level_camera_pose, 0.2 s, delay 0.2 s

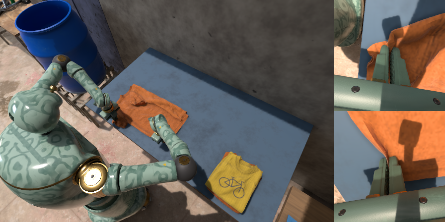R -102 1005 419, 0 100 -1, 60 1 80, 3. L -410 1005 575, 1 100 1, 61 -1 80, 5. Base. Camera 1020, -7 85 52, 100 8 0
R474751355500600499560501580003 L397751394501600501561499580005 B500500500

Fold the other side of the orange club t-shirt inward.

R475747355500600499560501580006 L398745395500600501559499580007
